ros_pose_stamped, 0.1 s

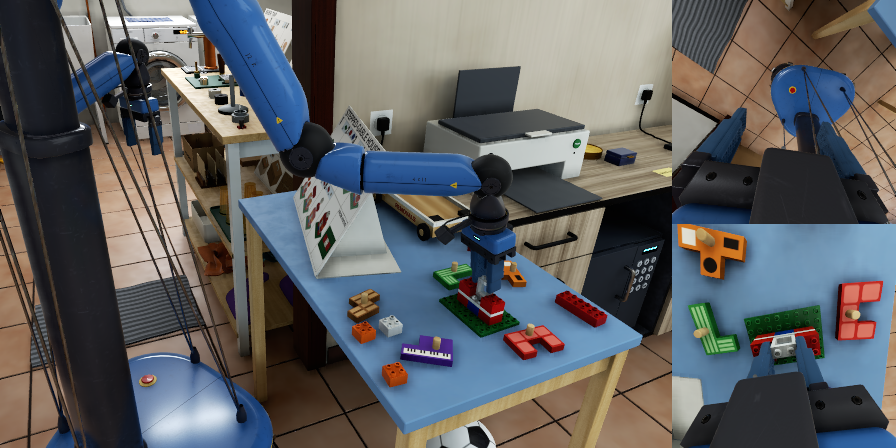R 342 -666 75, 16 -7 -99, -43 -90 0, 31. L 223 222 173, 0 0 -100, 0 -100 0, 94. Base. Camera -544 -950 631, 72 53 -45, 60 -80 3
right_pose: {position: {x: 0.3416, y: -0.6662, z: 0.0752}, orientation: {x: 0.971, y: -0.221, z: 0.085, w: 0.018}}
right_gripper: {position: 0.0306}
left_pose: {position: {x: 0.2232, y: 0.2216, z: 0.1733}, orientation: {x: -1.000, y: 0.000, z: 0.000, w: 0.000}}
left_gripper: {position: 0.0940}
base: {forward: 0.0000, left: 0.0000, turn_left: 0.000}

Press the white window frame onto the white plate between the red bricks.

right_pose: {position: {x: 0.3416, y: -0.6662, z: 0.0689}, orientation: {x: 0.971, y: -0.221, z: 0.085, w: 0.018}}
right_gripper: {position: 0.0000}
base: {forward: 0.0000, left: 0.0001, turn_left: 0.000}
